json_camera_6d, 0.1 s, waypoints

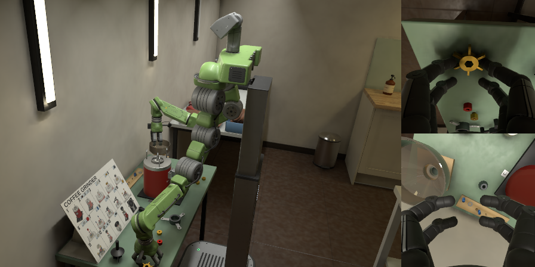R -270 63 2050, -7 91 40, 26 40 -88, 34, tips 19 -25 131, 18 25 131, -18 25 130, -18 -25 130. L -219 541 1413, -1 82 58, -97 -16 20, 38, tips 19 27 146, 18 -27 146, -18 -27 147, -18 26 147. Base. Camera 1811, 7 -92 -40
{"right": {"position": [-0.270, 0.063, 2.050], "rotation": [0.964, -0.043, 0.263, 0.258, 0.403, -0.878], "gripper": 0.034, "thumb": [0.019, -0.025, 0.131], "index": [0.018, 0.025, 0.131], "middle": [-0.018, 0.025, 0.130], "ring": [-0.018, -0.025, 0.130]}, "left": {"position": [-0.219, 0.541, 1.413], "rotation": [-0.252, 0.556, -0.792, -0.968, -0.155, 0.199], "gripper": 0.038, "thumb": [0.019, 0.027, 0.146], "index": [0.018, -0.027, 0.146], "middle": [-0.018, -0.027, 0.147], "ring": [-0.018, 0.026, 0.147]}, "base": [0.000, 0.000, 0.000]}

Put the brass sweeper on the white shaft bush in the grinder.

{"right": {"position": [-0.270, 0.063, 2.050], "rotation": [0.964, -0.044, 0.263, 0.258, 0.403, -0.878], "gripper": 0.035, "thumb": [0.019, -0.025, 0.131], "index": [0.018, 0.025, 0.131], "middle": [-0.018, 0.025, 0.130], "ring": [-0.018, -0.025, 0.130]}, "left": {"position": [-0.219, 0.541, 1.415], "rotation": [-0.261, 0.557, -0.788, -0.965, -0.163, 0.205], "gripper": 0.033, "thumb": [0.019, 0.022, 0.146], "index": [0.018, -0.023, 0.146], "middle": [-0.018, -0.021, 0.147], "ring": [-0.018, 0.021, 0.147]}, "base": [0.000, 0.000, 0.000]}
